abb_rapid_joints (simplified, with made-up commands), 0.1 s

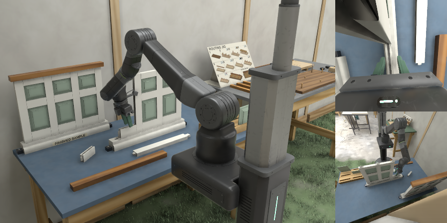R joints -8 70 61 -19 53 110, 706 -24 122, 1 -26 -97, -100 0 -1, 35. Torso joints 519. Base. Camera -674 817 821, 73 -58 -37, -63 -78 0
MoveAbsJ [-8.5,69.7,60.9,-18.9,52.8,110.5], v10, fine, tool0;
g_MoveTo 34.6;
Set_torso [519.0];
Set_base [0.0,0.0,0.0];

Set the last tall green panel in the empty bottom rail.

MoveAbsJ [-8.9,64.4,69.3,-19.6,50.1,112.2], v400, fine, tool0;
g_MoveTo 31.6;
Set_base [0.0,-0.1,0.0];
